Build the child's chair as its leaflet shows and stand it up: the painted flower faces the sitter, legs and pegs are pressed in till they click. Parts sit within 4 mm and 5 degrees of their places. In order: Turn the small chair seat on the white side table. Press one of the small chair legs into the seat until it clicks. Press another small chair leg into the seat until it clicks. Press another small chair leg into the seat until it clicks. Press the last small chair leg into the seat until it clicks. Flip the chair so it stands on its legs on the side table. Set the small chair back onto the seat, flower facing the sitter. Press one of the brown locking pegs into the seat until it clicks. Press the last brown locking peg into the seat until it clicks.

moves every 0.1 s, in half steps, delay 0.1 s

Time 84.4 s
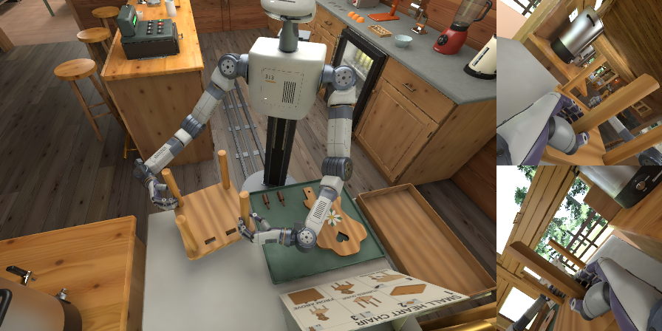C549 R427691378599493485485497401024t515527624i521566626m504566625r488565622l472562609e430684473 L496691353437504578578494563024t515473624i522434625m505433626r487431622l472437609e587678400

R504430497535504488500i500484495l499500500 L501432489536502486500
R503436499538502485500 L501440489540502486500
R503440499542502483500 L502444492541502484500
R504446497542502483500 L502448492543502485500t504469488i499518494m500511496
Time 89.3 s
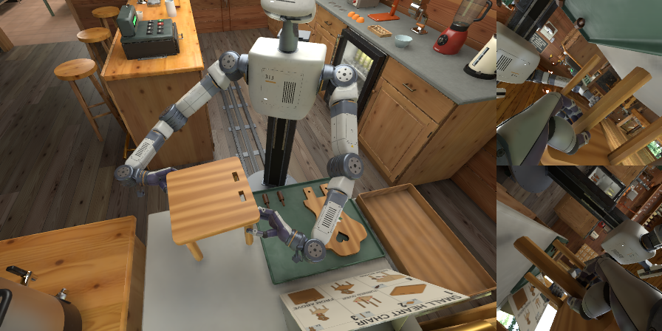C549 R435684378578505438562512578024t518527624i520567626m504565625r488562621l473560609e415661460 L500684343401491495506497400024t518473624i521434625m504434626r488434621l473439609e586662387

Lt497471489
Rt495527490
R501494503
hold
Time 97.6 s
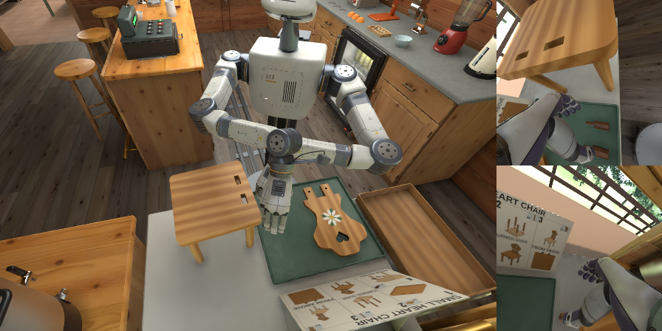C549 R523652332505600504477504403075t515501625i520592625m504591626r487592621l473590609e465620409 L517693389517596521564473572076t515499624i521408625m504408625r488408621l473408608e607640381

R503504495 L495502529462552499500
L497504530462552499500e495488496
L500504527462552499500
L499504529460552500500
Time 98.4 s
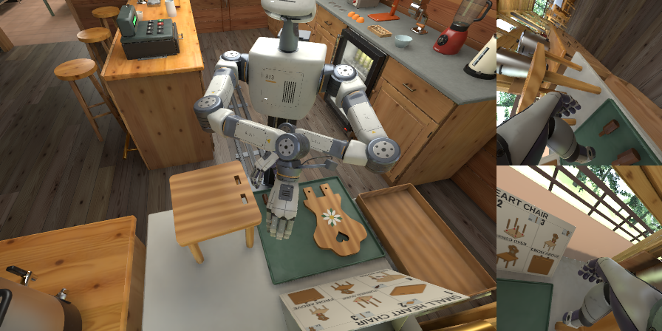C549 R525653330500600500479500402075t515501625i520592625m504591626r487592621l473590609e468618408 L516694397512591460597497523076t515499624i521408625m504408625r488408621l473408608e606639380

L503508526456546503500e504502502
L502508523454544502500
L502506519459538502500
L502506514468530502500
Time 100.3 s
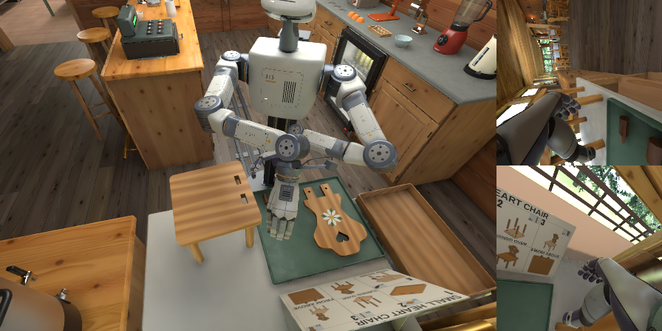C549 R525653329500600500479500402075t515501625i520592625m504591626r487592621l473590609e468618408 L516696402484564425598500479076t515499624i521408625m504408625r488408621l473408608e607641381

B500500539
B500500553
B500500564
B500500571
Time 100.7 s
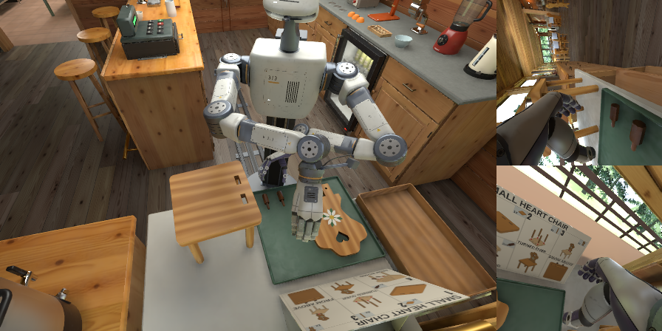C549 R545653329501600500491500400075t515501625i520592625m504591626r487592621l473590609e477618402 L527696400493564424600500491076t515499624i521408625m504408625r488408621l473408608e618641388

B500500575
B500500574
B500500567
B500500557
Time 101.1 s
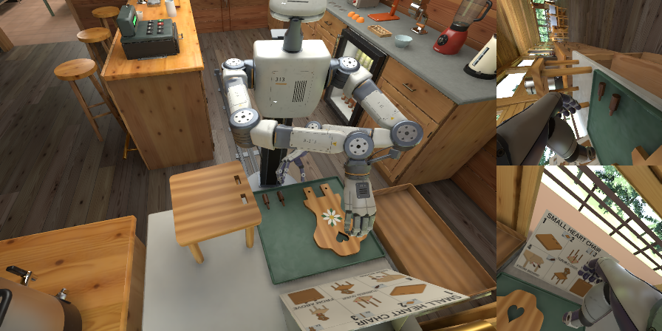C549 R579653333500600500512500401075t515501625i520592625m504591626r487592621l473590609e497618391 L546696400509564424599500512076t515499624i521408625m504408625r488408621l473408608e638641406

B500500545
B500500529
hold
hold
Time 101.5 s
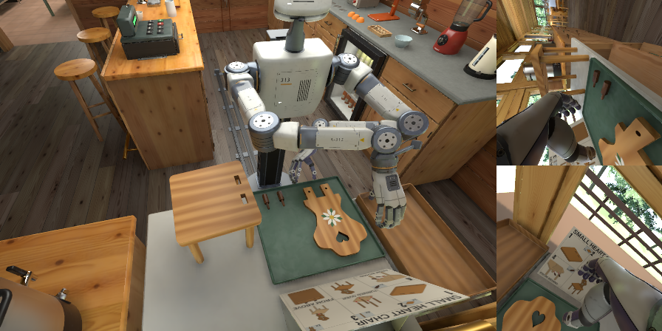C549 R598653339500600500523500403075t516501625i520592625m504591626r487592621l473590609e511618386 L557696401518564425597500523076t515499624i521408625m504408625r488408621l473408608e649641421

hold
hold
hold
hold
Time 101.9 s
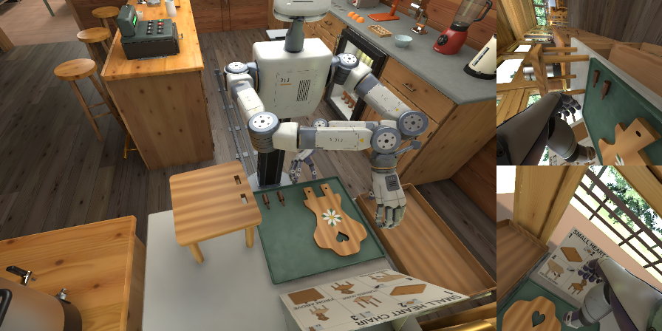C549 R597653339500600500523500403075t515501625i520592625m504591626r487592621l473590609e511618386 L557696401518564425597500523076t515499624i521408625m504408625r488408621l473408608e649641421

R500500500i501500501
Rt499497500i501504501m501503500r500493500l499502499
Rt500492500i502507501m501508500r501468490l501484502
Rt500488499i502509500m502512500r502451467l505457490
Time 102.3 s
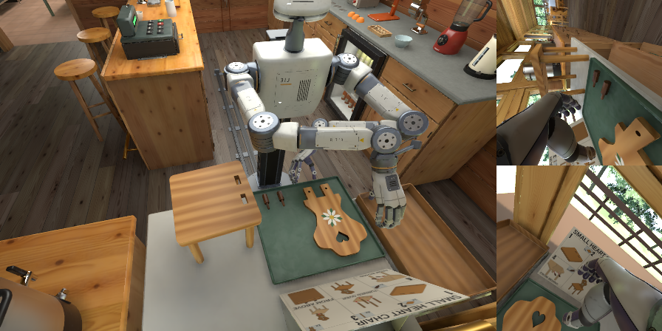C549 R597653339500600500523500403079t515500625i521595626m504593626r487588621l474589609e511618386 L557696401518564425597500523076t515499624i521408625m504408625r488408621l473408608e649641421

Rt500490498i502509498m502512499r502458450l506450464
Rr502479459l503468449
Rr501495480l500493463
Rt500499500m500501500r500500496l500502485
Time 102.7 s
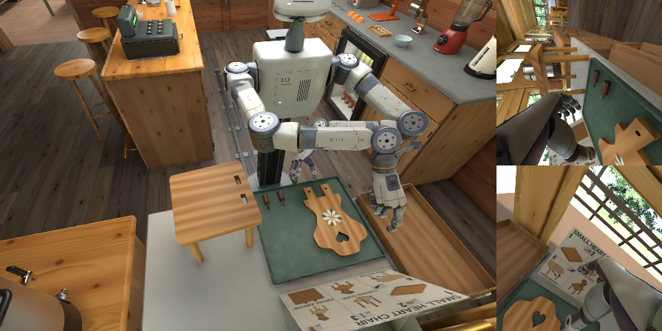C549 R597653339500600500523500403096t515489623i523602626m506606625r490540572l479537569e511618386 L557696401518564425597500523076t515499624i521408625m504408625r488408621l473408608e649641421

Rr500500498
Rr500501495l500500496
Rr500500498l500500498
Rr500500498l500500498 Lt500501500i500499500m500503499
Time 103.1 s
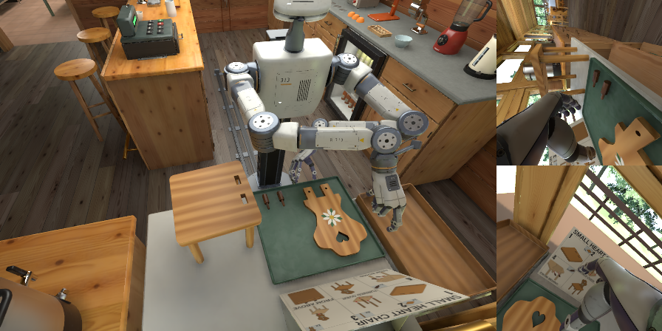C549 R597653339500600500523500403096t515488623i523601626m506606625r490540568l479538561e511618386 L557696401518564425597500523076t515499624i521408625m504408625r488408621l473408608e649641421

Rr500500499l500501499 Lt500504500i498494500m500521493r500513499l500502501
Lt500509500i496490499m501539477r501537486l503527501
Lt500512499i495489498m502542462r502550462l506550483
Li496492498m502527461r502536453l506549459
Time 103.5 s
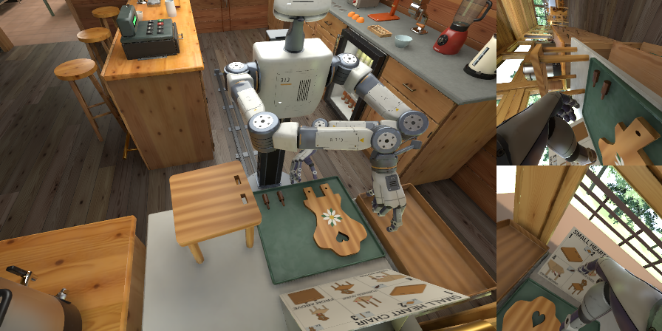C549 R597653339500600500523500403096t515488623i523601626m506606625r490540567l478539560e511618386 L557696401518564425597500523071t515505624i518400625m504438611r488433615l475424611e649641421

Lt500505499r501516460l502525455
Lm501503489r501503480l500503470
Lm500501494r500501493l500499489
Lm500500495r500500498l501500497
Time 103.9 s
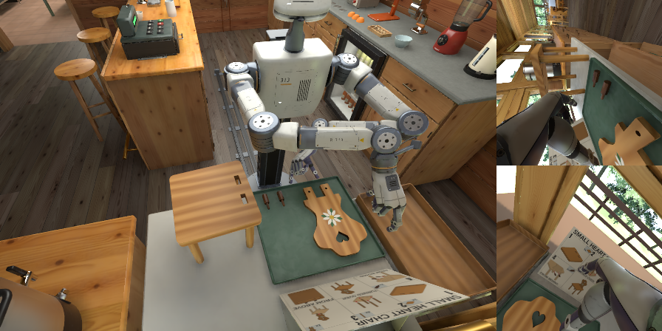C549 R597653339500600500523500403096t515488623i523601626m506606625r490540567l478539559e511618386 L557696401518564425597500523072t515512623i515394623m506457579r490460568l478461564e649641421

Lr500500498l501500498
R500504500t500505501i501497499m500493500 Lt500495501i500510502r500500499l500499497
R500520500t500511501i501491499m500487500e497502496 L491502500t500488501i500519502
R500542500t500512501i500491500m500487500e493498496 L481506502t500488501
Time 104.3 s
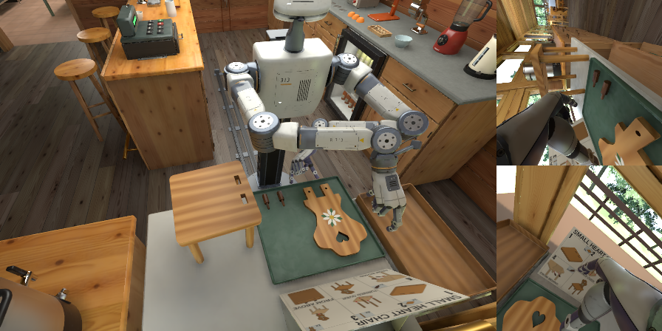C549 R597653339500600500523500403095t515491624i524600626m506603625r490540567l478539559e511618386 L557696401518564425597500523067t515510624i515399625m506456574r490460566l479461561e649641421

R498574499t500505501i499500500m500499500e490510497 L465512503t500487500i500513500
R499598497t500512501i500496501m500495500r500500498l501500499e494530499 L454518504t500488500i500512500
R499616497t500504500i500496500r500500499l501500500e502552501 L442526505t500487500i500512500
R501618498t500512500i500494500m500492500r500500499l500500499e500556504 L436530504t500487500i500510500
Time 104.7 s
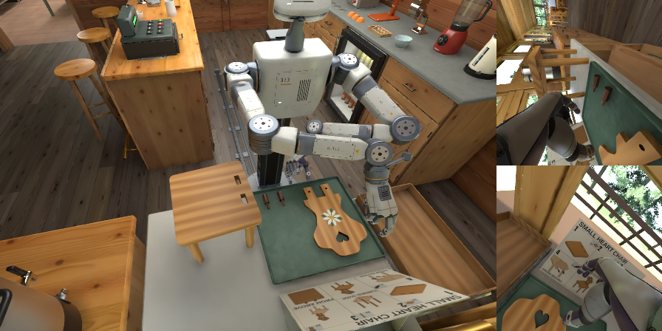C549 R597668339500600500523500403075t515503625i523593626m506594625r490540566l479539559e510620385 L550698401518564425597500523041t515493624i515419625m506456574r490460566l478461560e643645418

R500620500t501523498i499488500m500487499r500500497l500500498 L433534505t500489500i500505500
R500620500t500504500i500498500m500496500r500501500l500500501 L435536506t500497500i500504500
R498620499t500492499i500502499m500503500r500500501 L445538507500502500500t501487498i502516497m500500498r500499498l501500498
R500616500 L458538504t500497500i500501500m500500501r500499500l501500500
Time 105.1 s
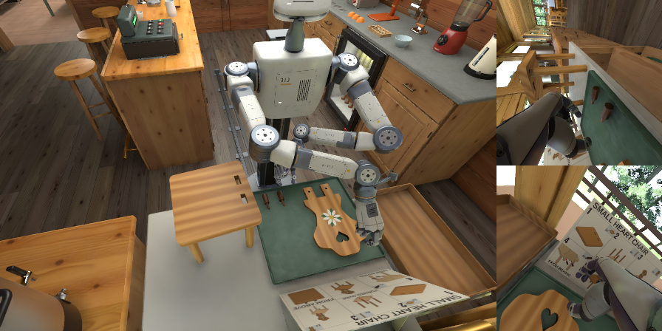C549 R597690338500600500523500403052t516517625i523585626m506584625r490540564l479539558e511631387 L538705402518564425597500523026t515483624i516427625m506457574r490460566l478461560e630653414

R500608500 L476538504t501488498i501511498m500500499r500500499l500500499e473522500
R501594498e517560524 L488536501t499503501i498492501m500500501r500500501l500500501e483518503
R500574500 L497530501e496512505
R500554500 L500522500e499510506
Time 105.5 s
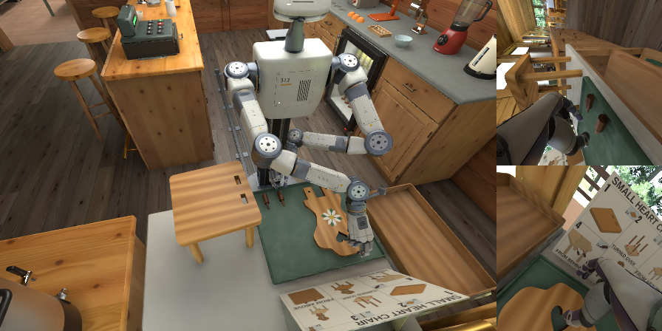C549 R597710338500600501523500403070t515505624i523589625m506590625r490540566l479539560e513643390 L533711403517564425597500523016t516475624i516433625m506457574r490460566l479461559e624658414

R500528500 L500514500
R500512500 L500506500
hold
hold
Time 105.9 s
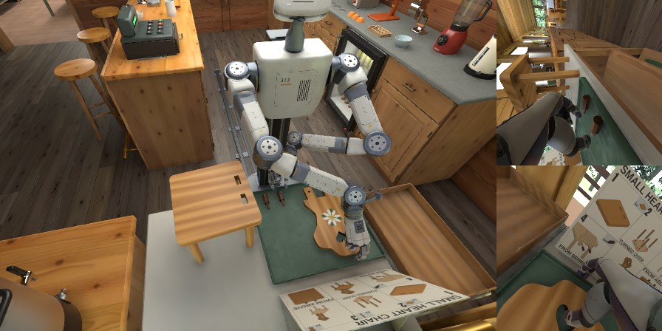C549 R597715338500600500523500403070t515504624i523589625m506590625r490540566l479539560e515648392 L533714403517564425597500522022t515479624i515427625m506457574r490460566l479461560e624660415

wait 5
R498498499
hold
hold
hold
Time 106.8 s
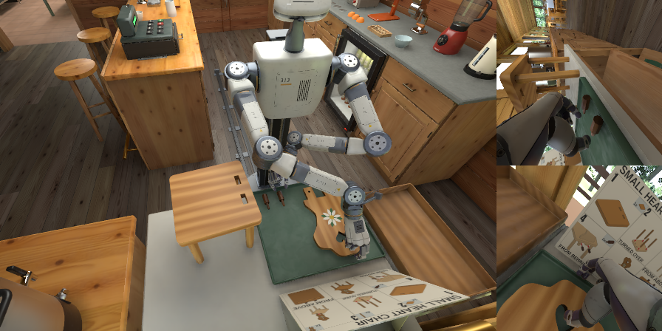C549 R597715338500600500523500403070t515504624i523589625m506590625r490540566l479539560e514647392 L533714403517564425597500522022t515479624i515427625m506457574r490460566l479461560e624660415

R500512500499502502500 L500512496
R498524499 L502526492
R500532500 L503536490
R500532500 L503536490
R500530500 L502534492
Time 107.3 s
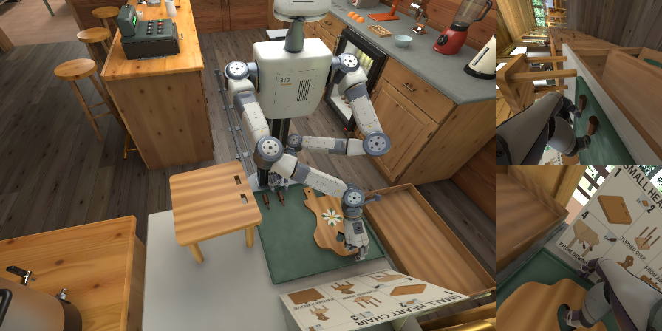C549 R596718338500600500522500402070t515504624i523589625m506590625r490540566l479539560e516649393 L534718402517564425597500522022t515479624i515427625m506457574r490460566l479461560e624661416

R498528499 L501530494e498506504
R498516499 L502518496
L501508498
L500502500
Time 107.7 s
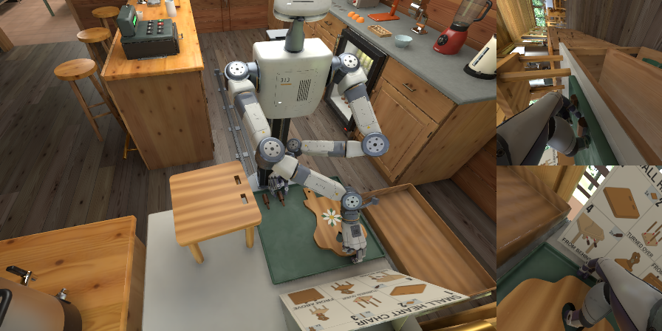C549 R596723338500600500522500402070t515504624i523589625m506589625r490540566l479539560e517651395 L534723400517564425597500522022t515479624i515427625m506457574r490460566l479461560e624663417

hold
hold
Rm500501501
hold
L498500499
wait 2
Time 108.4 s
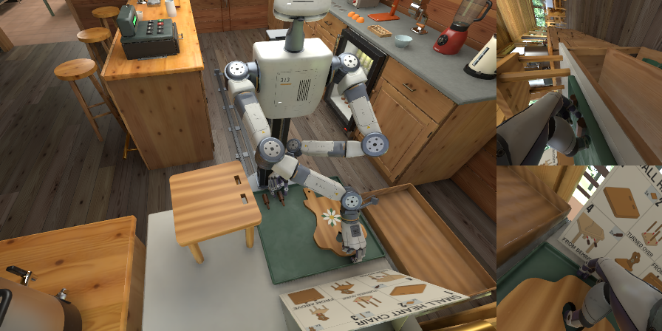C549 R596723338500600500522500402070t515504624i523589625m506590626r490540566l479539560e517651395 L534723400517564425597500522022t515479624i515427625m506457574r490460566l479461560e624663417

hold
Rt500507501i500494501m500495500 Lt500494500i500504500
Rt500507500
Ri500494500 Lt500494500i500504500
Rt500504500i500496500m500495500 Lt500495500i500504500
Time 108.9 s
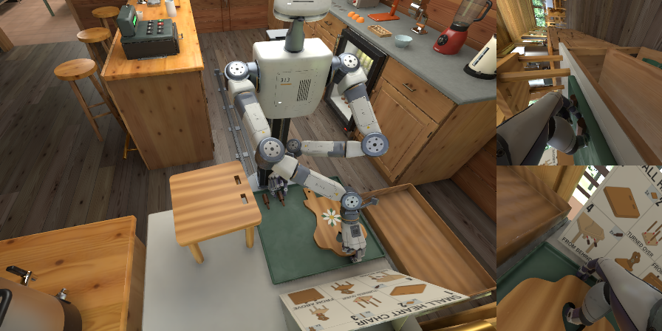C549 R596723338500600500522500402060t515510624i523584626m506586626r490540566l479539560e517651395 L534723400517564425597500522016t515474625i515430625m506457574r490460566l479461560e623663417

Rt500504500i500496500m500495500 Lt500495500i500504500
Rt500504500i500495500m500495499 Li500504500
Rt500504500i500495500m500494500 Lt500496500i500504500
Rt500504500i500495500m500495500 Lt500495500i500504500
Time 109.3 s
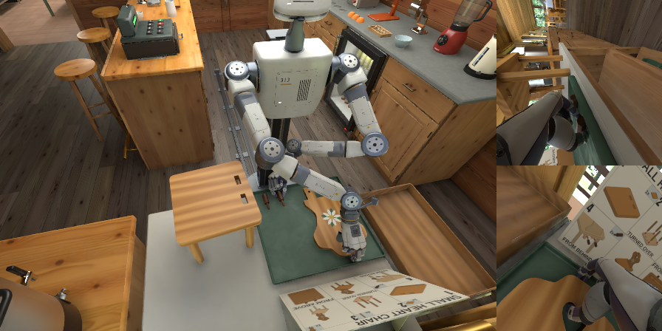C549 R596723338500600500522500402051t515514624i523579626m506580625r490540566l479539560e517651395 L534723400517564425597500522010t515470625i515434625m506457574r490460566l479461560e623663417

Rt500499500i501500500m500495500 Lt500494499i500505499
Rt500512498i500494499m500495498r500500499l500500499 Lt502481493i503518494m500500498r500500498l500500498
Rt501527494i499487497m500489496r500500497l500500497 Lt504470486i506530486m500500497r500500497
Rt503538489i498482496m500484494l501500497 Lt504466483i506534483m500500497l501500497
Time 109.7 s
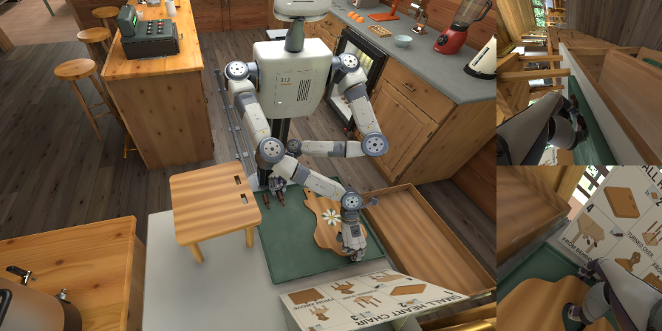C549 R596723338500600500522500402047t515515624i524577625m506577625r490540565l479539559e517651395 L534723400517564425597500522006t515467624i515435625m506457573r490460565l478461559e623663417

Rr500500497 Lt504466484i507534484m500500497r500500497
Rt503537489i498480496m499482495r500500497l501501498 Lt504466484m500500497r500500497l501499497
Rl501500498 Lm500500497
Rr500500497l500500498 Lm500500497r500500497l500500498
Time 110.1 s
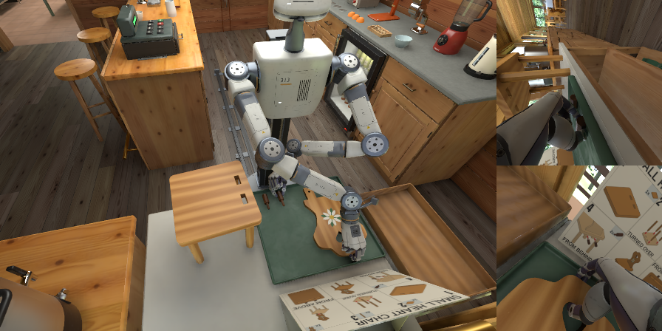C549 R596723338500600500522500402045t515517624i523577625m506577625r490540562l479540556e517652395 L534723400517564425597500522005t515467624i515436625m506456569r490460561l479460556e623663417

R500500500r500500497l500500498 Lm500500497l500500498
Lm500500497r500499497l500500498
Rr500498499l500500498
Lm500500497r500499498l500499498
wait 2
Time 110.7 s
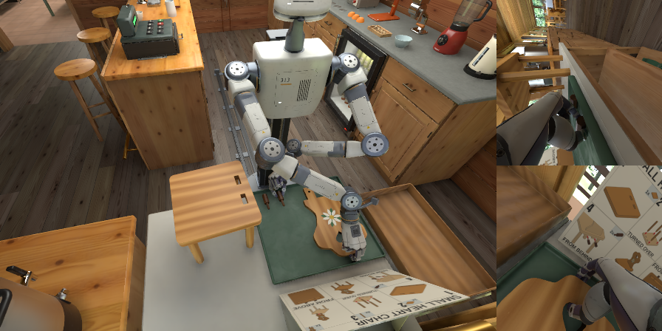C549 R596723338500600500522500402045t515517624i523576625m506577625r490538559l479540553e517651395 L534723400517564425597500522005t515467624i515436625m506456565r490459558l478459553e623663417

Lm500499499r500499499l500499499
hold
hold
Lr499499499
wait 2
R500496500 L500496500
R500484500e500484500 L500484500e500484500
R500468500e500466500 L500468500e500468500
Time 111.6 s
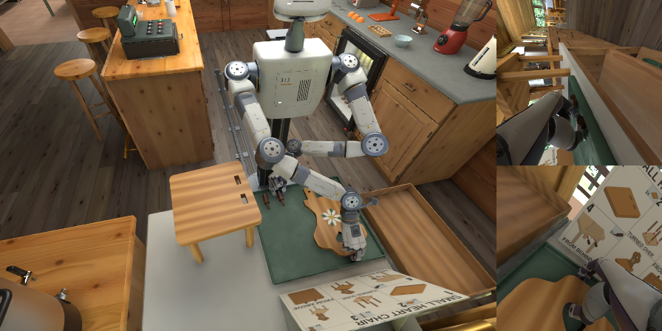C549 R596723338500600500522500402045t515517624i523577625m506577625r490538559l479540553e517651395 L534723400517564425597500522006t515467624i515436625m506455562r490457556l478458551e623663417

R500448500e498450499 L500450500e500452500
R500438500e497444496 L499440502e501446498
R500434500e495444496 L499440502e501446498
R500444500e499448497 L500448500e501450498
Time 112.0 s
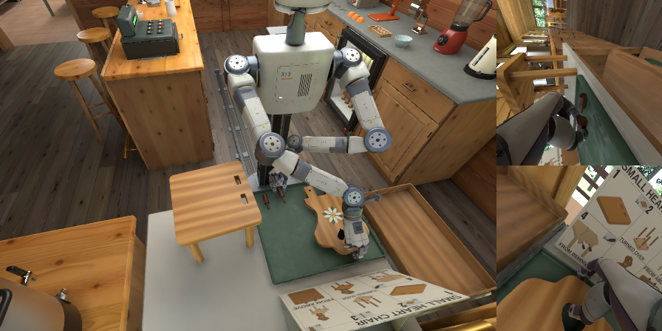C549 R596715338500600499522499402045t515516624i523576625m506576625r490538559l479540553e517644394 L534715400517564425597500522006t515467624i515436625m506455562r490457556l478458551e624655417

R499452502e500454500 L500456500e500454500
R500452500504500502500e502452501 L500452500e500452500
R499450502e502452501 L500452500e500454500
R499452502e502452501 L500454500e500454500
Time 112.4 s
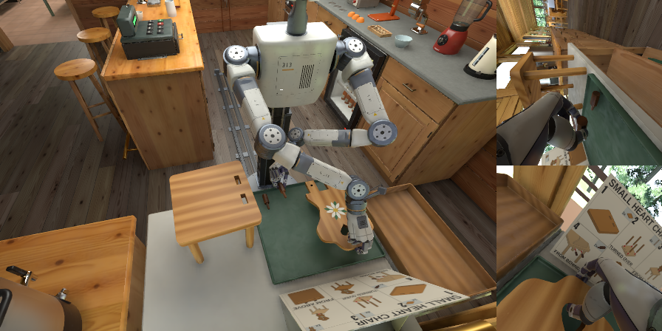C549 R596705338500600499522499402045t515516624i523576625m506576625r490538559l479540553e516635394 L534706400517564425597500522006t515467624i515436625m506455562r490457556l478458551e624646417

R499462502e504456502 L500464500e499458502
R500478500e505468504 Le498470504
hold
hold
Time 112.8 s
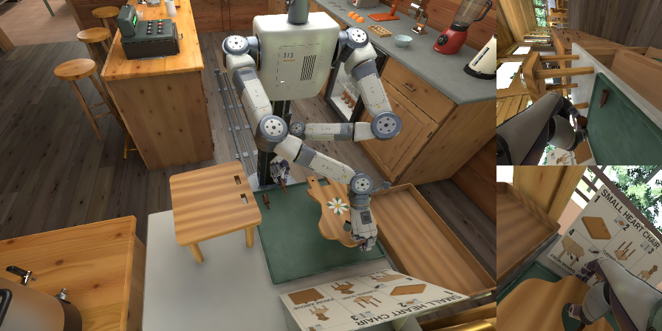C549 R596698338500600499522499402045t515516624i523576625m506576625r490538559l479540553e517627395 L534698400517564425597500522006t515467624i515436625m506455562r490457556l478458551e623638417

hold
hold
hold
R494476499501498498500
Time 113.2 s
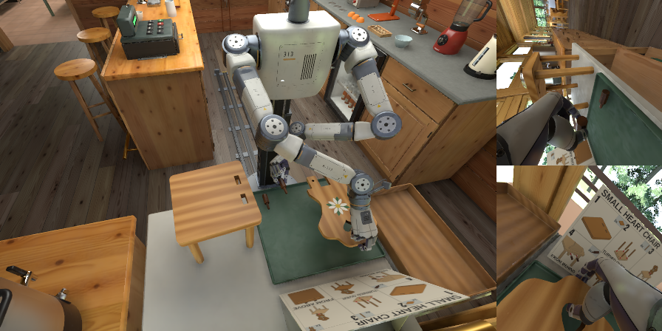C549 R596699338500600499522499403045t515516624i523576625m506576625r490538559l479540553e517627395 L534699400517564425597500522006t515467624i515436625m506455562r490457556l478458551e623638417

R486452497500494496500 L500498500
R476418495497490492500
R468396493496488489500e414458462
R463380493495488487500e407448463
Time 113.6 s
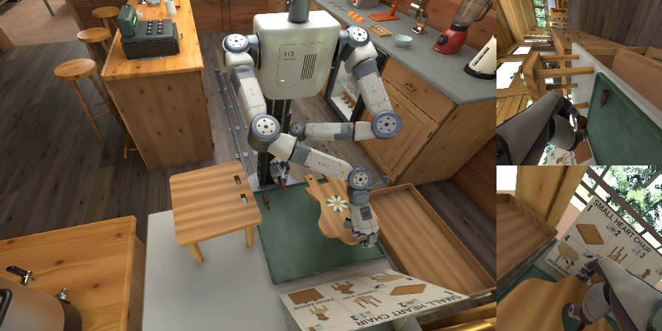C549 R594689337504600497526496404045t515516624i523576625m506576625r490538559l479540553e510625391 L534699400517564425597500522006t515467624i515436625m506455562r490457556l478458551e623638417

R461376492494486484500e407444468
R461376494494486484500e407450477
R458378495493484483500e408454484
R453380500491482482500e407458490
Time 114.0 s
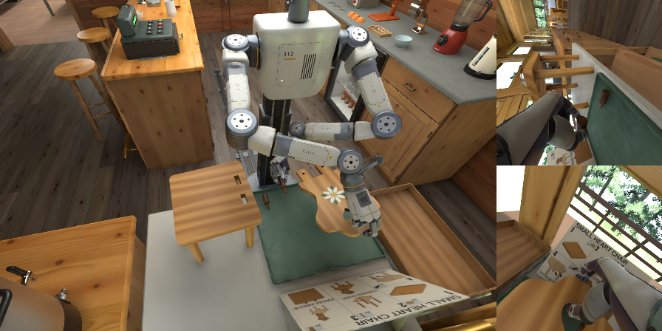C549 R587667336514599492534488407045t515516624i523576625m506576625r490538559l479540553e493616385 L534699400517564425597500522006t515467624i515436625m506455562r490457556l478458551e623638417

R448382501492482480500e402454496
R445384502490482480500e403460504
R442384505491480478500e402462510
R438388508489478477500e397470519
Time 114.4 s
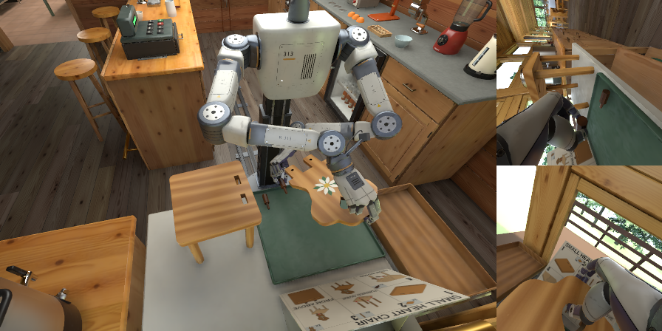C549 R578645336528595487542475412045t515516624i523576625m506576625r490538559l479540553e475608384 L534699400517564425597500522006t515467624i515436625m506455562r490457556l478458551e623638417

R433390510489476477500e394468526
R427394513488476474500e394474535
R425398517486476473500e395476542
R420402519484474470500e390474553
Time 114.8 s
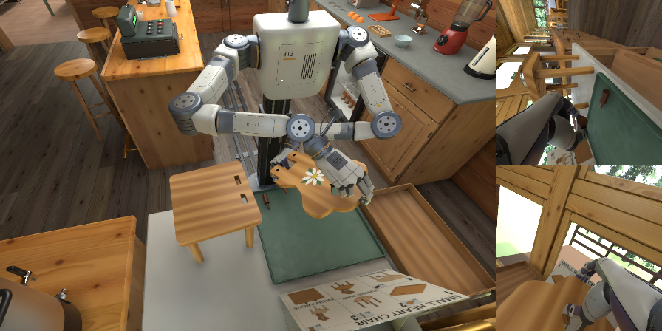C549 R566624337546588484549461422045t514516624i523575625m506576625r490538559l479540553e456603388 L534699400517564425597500522006t515467624i515436625m506455562r490457556l478458551e623638417

R418410522484472470500e396470558 L499498502
R420422523485472471500e409468558 L496486503500504500500
R427434522488476474500e424486556 L491474505500510500500
R431444522488478474500e442516550 L487462505500516500500
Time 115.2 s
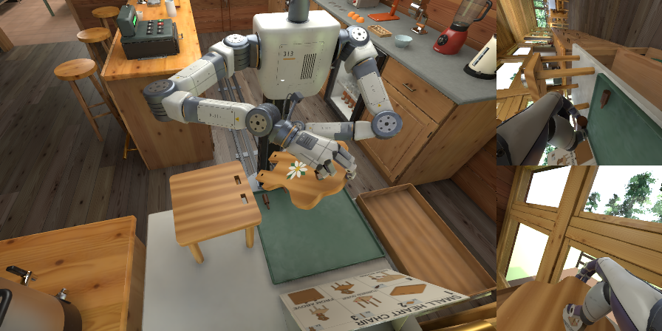C549 R552608341564575485552442437045t514516624i523575625m506576625r490538559l479540553e437598399 L533697400516564425598500521006t515467624i515436625m506455562r490457556l478458551e623638417

R432448520488478474500e454558549 L481444506500524500500
R429452523488476474500 L476432508500528500500
R422452527486474473500 L471416508500534500500
R413454533482470469500 L468408511500538500500e509408464
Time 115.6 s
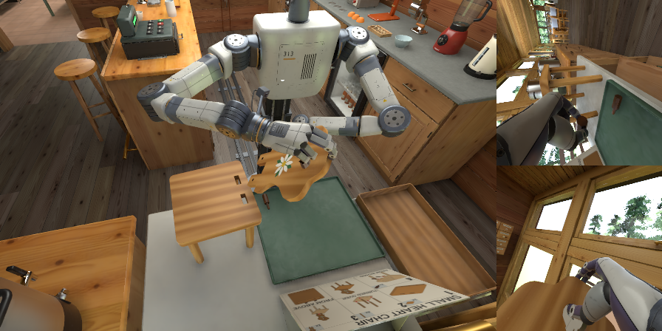C549 R540598346578562488549429449045t514516624i523575625m506576625r490538559l479540553e427606408 L529687402504564424600500506006t515467624i515436625m506455562r490457556l478458551e625630413

R404454537479466465500 L465398512500542500500e507390463
R397456543479464461500e516610541 L463392516500546500500e503376466
R394460544479464461500e537616529 L463388517500548500500e503368475
R391472545479464461500e560618518 L464388518502548501500e503362486
